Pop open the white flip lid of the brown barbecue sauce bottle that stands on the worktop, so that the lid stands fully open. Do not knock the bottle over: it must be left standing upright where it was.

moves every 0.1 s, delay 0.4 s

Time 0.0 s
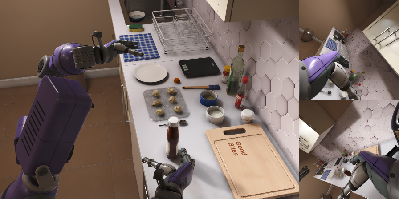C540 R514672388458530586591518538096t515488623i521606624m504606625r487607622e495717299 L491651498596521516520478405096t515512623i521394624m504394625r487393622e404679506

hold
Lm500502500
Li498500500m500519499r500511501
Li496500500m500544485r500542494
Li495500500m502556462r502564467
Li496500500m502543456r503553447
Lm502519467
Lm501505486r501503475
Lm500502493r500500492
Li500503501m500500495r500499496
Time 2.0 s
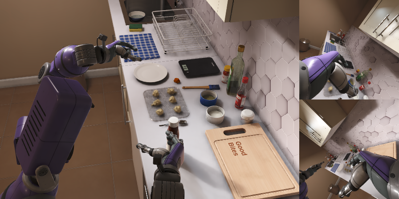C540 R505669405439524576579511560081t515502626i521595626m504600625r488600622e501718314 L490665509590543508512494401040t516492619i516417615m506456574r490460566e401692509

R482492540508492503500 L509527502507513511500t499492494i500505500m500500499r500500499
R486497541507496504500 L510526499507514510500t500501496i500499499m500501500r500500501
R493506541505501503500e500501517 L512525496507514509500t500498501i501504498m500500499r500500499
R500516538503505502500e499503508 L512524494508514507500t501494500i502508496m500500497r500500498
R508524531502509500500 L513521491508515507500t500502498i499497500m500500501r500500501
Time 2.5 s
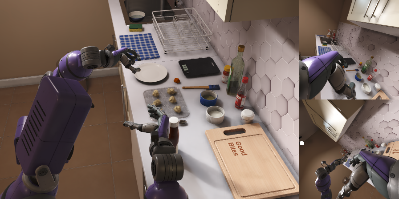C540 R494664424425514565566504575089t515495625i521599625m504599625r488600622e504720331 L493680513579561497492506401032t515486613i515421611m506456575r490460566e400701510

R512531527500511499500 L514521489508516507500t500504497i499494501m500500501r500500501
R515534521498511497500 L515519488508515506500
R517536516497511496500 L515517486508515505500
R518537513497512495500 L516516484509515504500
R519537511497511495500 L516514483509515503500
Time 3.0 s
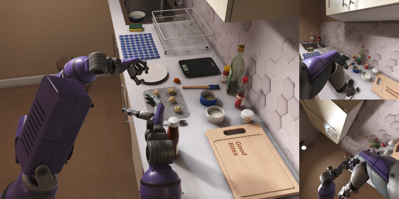C540 R493671444429507570570501571089t515495625i521599625m504599625r488600622e504722341 L499693509566574487463516408024t516481610i516426609m506457573r490460565e399707510

R519538509496511494500 L516513482509516503500
R520539507495511494500 L516512481510516503500
R520537505496510494500 L515510480510515502500
R521538504496510493500 L515509479510515501500
R521537503495510493500 L515507478510515500500
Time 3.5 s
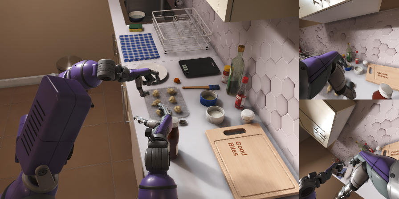C540 R505693453448518584585497553089t515495625i521599625m504599625r488600622e502732340 L508703500553583482435527429032t515486609i515420610m506456574r490460566e401704510

R521538502495510492500 L515507477510515500500
R521537501495510492500 L515506476511514500500
R521538500495510492500 L515505476511515500500e513485498
R520535500495509492500 L513503477510514499500
R518532500496507493500 L511502479509512499500
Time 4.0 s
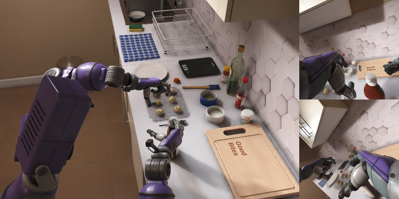C540 R515712456465529589592490539089t515495625i521599625m504599625r488600622e499738339 L515708489547587484419536454032t515486609i515420610m506456574r490460566e404698510

R514524499497506494500 L508501482508510498500
R511519499497505496500 L506501487505507499500
R506511500498503498500 L504500492503504499500
R503505500
hold
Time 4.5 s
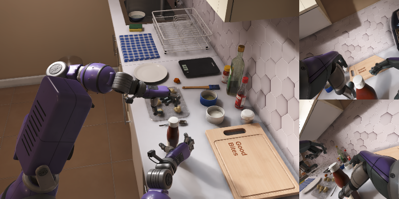C540 R527731456484540590594479526089t515495625i521599625m504599625r488600622e495747339 L522710477544589490411542483032t515486609i515420610m506456574r490460566e410689509

hold
R499500503t500499500i500499500m500499500
R498505514t500505500i500494500m500494500r500494500 L500501501
R497511527t500511500i500488500m500488500r500489500 L501502501
R497515535i500488500m500488500r500488500 L501504502
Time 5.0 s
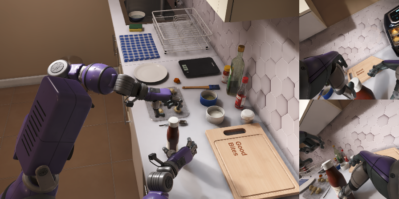C540 R529735455489542590595477522089t515495625i521599625m504599625r488600622e493750339 L524710475545589492411544489032t515486609i515420610m506456574r490460566e413687508

R498516535t500509499i500488500m500488500r500488500 L502504502
R499513528t500509499i500488500m500488500r500488500 L502504501
R499510520t500510500i500495500m500495500r500494500 L501505501
R499506513t500504500i500495500m500495500r500495500 L501505501
R500503507t500504500r500497500 L501504501
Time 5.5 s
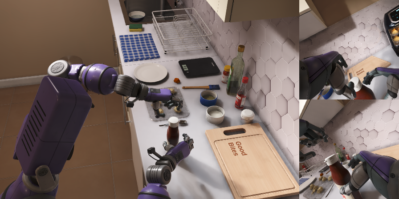C540 R528741469489542590595477523065t515506625i521585625m504586625r488587622e490751352 L524712475545589491411544489032t515486609i515420610m506456574r490460566e413687508

Rt500499500i500499500m500499500 L502504501
Rt500517499i500492499m500496499r500494500 L502504502
R501501501t501534494i500483497m500491498
Rt503546487i499476494m500488497 L501502501
Rt503539488m500489497r500495500
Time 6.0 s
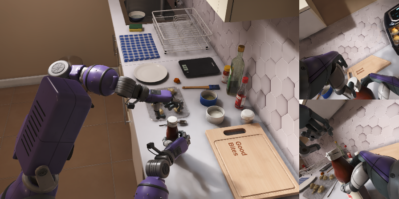C540 R528744475489542590595477523054t516509624i521578625m504577625r488578622e489751358 L525714476545589492411544489032t515486609i515420610m506456574r490460566e413688508

Rt502527492i499482496m500490498r500493500
Rt501517496i500486497m500492499
Rt501510499i500490499m500494500r500495500
Rt500509499i500491499r500495499
Rt500508499i500493499m500496499
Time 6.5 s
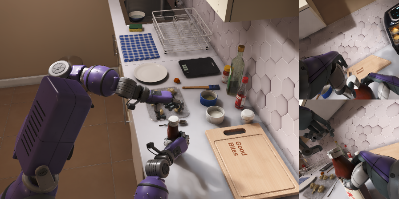C540 R527744476489543590595477523033t515524623i520572625m504572624r488571622e489752358 L525715476545589491411544489032t515486609i515420610m506456574r490460566e413688509

Rt500508499m500496499
Rt500507499i500495499
Rt500507499m500497499r500498500
Ri500496500m500498500
Rt500508500
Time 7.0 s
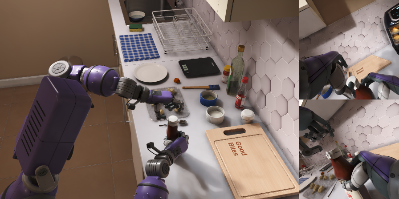C540 R527744476489542590595477523039t515517624i520572626m504571625r487566622e489752358 L525715476545589492411544489032t515486609i515420610m506456574r490460566e413688509

Rt500508500
Rt500507500
Ri501497499
hold
hold
Ri500497499
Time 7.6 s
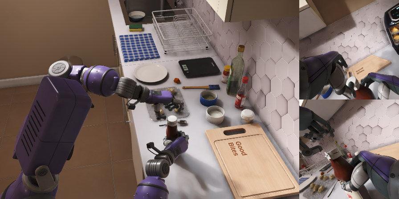C540 R527744476489542590595477523042t516514625i520571626m504570626r487565622e489752358 L525715476545589492411544489032t515486609i515420610m506456574r490460566e413688509

hold
hold
hold
Rt499507500
hold
hold
hold
Rt499507499
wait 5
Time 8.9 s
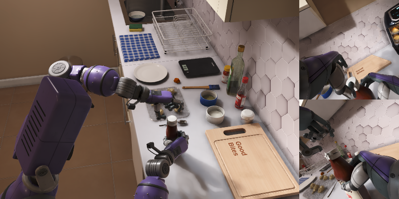C540 R527744476489542590595477523042t516514625i521572626m504570626r487565622e489752358 L525715476545589492411544489032t515486609i515420610m506456574r490460566e413688509

hold
hold
hold
hold
hold
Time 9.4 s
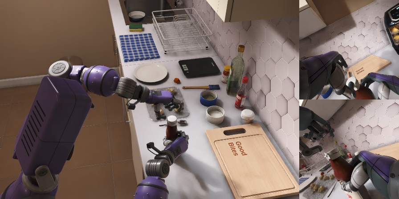C540 R527744476489542590595477523042t516513625i521571625m504570626r487565622e489752358 L525715476545589492411544489032t515486609i515420610m506456574r490460566e413688509

hold
hold
hold
hold
hold
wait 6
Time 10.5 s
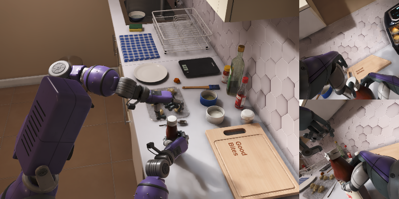C540 R527744476489542590595477523042t516513625i521571625m504570626r487565622e489752358 L525715476545589492411544489032t515486609i515420610m506456574r490460566e413688509

hold
hold
hold
hold
hold
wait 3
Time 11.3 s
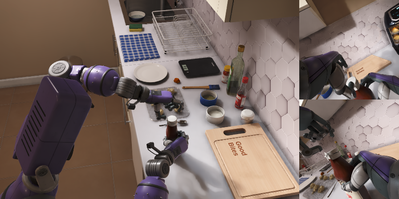C540 R528744476489542590595477523042t516513625i521571625m504570626r487565622e489752358 L525715476545589492411544489032t515486609i515420610m506456574r490460566e413688509

hold
R501502500 L499507503
R501503500 L498515506
L500518506
R501503500 L503516503
L507512501
R502503500 L510507501
L511503501
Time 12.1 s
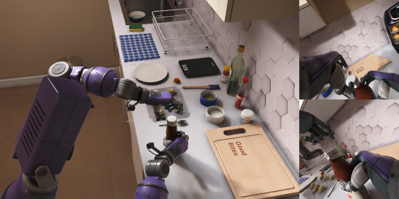C540 R527744476489542590595477523042t516513625i521571625m504570626r487565622e488752358 L525718477545589492411544489033t515486609i515420610m506456574r490460566e412690509

L510499501
L508497503
L507494507t502494498
L507498510500500500500
L505496508t501493497
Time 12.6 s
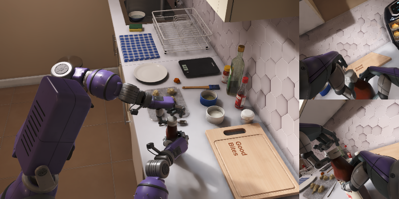C540 R527744476489542590595477523042t516514625i521572625m504570626r487565622e488752358 L528723478545589492411544489035t515488610i515420610m506456574r490460566e415689509

L503497504t499492497
L503500499t499493497
L503501495
L502500493
L502497494t503497500
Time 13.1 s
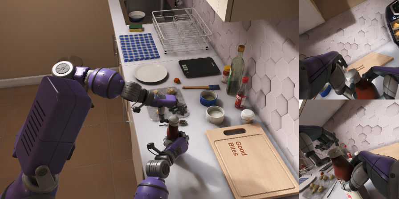C540 R528744475489542590595477523042t517514624i521572626m504570626r487565622e488752358 L530723481545589491411544489035t516489610i515420610m506456574r490460566e416689509

L504496496t504498501
L504493498t504498501
L502491499t504499501
R498501502500500499500 L500493500
hold
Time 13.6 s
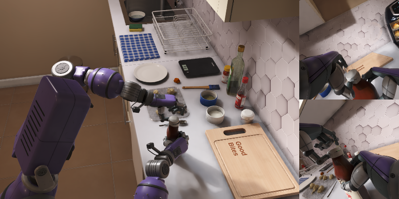C540 R528744475489542590595477522042t517515624i521573626m504570626r487565622e488752358 L529722480545589491411544489031t513484607i515420610m506456574r490460566e416688508

Lt502498500
hold
Lt501500501
Lt501501501
hold
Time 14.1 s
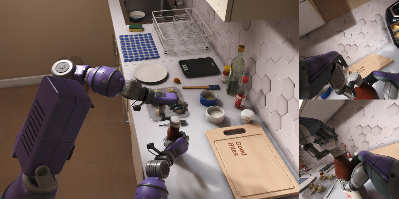C540 R528745475489542590595477522042t517515624i521573626m504570626r487565622e488752358 L530719479545589491411544489031t516485608i515420610m506456574r490460566e416686508

Lt501502502
Lt500502502
Lt500503502
hold
L501503501t500503502
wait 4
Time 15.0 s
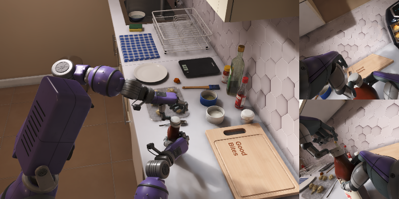C540 R528745475490542590595477522042t517515624i521573626m504570626r487565622e488752358 L530719479545589491411544489032t516485609i515420610m506456574r490460566e417686508

Lt501502501
hold
hold
hold
Lt502502501
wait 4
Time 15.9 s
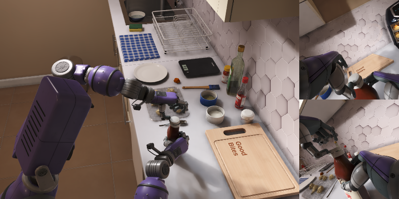C540 R528745475490542590595476522042t517515624i521573626m504570626r487565622e488752358 L530718479545589491411544489033t514486609i515420610m506456574r490460566e417686508

hold
R501502501
hold
Lt502500502
hold
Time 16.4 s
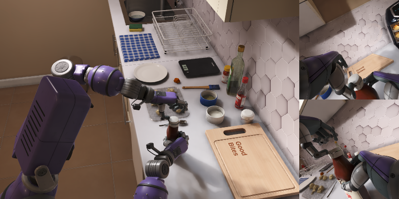C540 R528744475490542590595476522042t516514624i521573626m504570625r487565622e488752358 L530718479544589491411543490034t515487609i515420610m506456574r490460566e416686508

Rm500499500 Lt503500501
hold
hold
hold
hold
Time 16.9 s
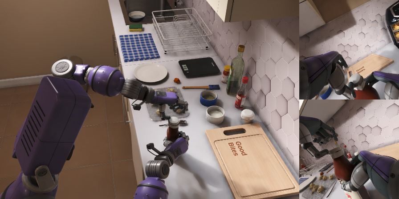C540 R528744475489542590595476522042t516514624i521572625m504570625r487565622e488752358 L530718479544589491411544489033t515486609i515420610m506456574r490460566e417686508

hold
hold
hold
hold
Lt503502501
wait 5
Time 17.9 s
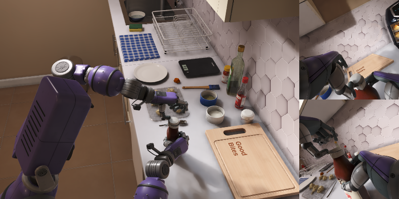C540 R528744475490542590595476522042t516514624i521572625m504570625r487565622e488752358 L530718479545589492411544490032t515486609i515420610m506456574r490460566e417686508

Lt503504502
hold
Lt502504502
Lt502504502
Lt501505502
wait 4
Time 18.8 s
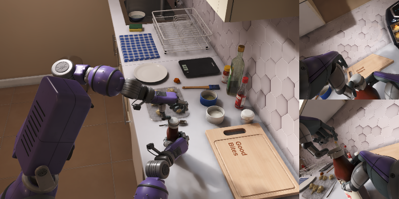C540 R528744475489542590595476522042t516514624i521572625m504570625r487565622e488752358 L530718479545589491411544490032t516486609i515420610m506456574r490460566e417686508

hold
hold
hold
hold
hold
Lt502505501
hold
hold
hold
hold
hold
hold
Lt503504502
hold
hold
hold
hold
Lt503504501
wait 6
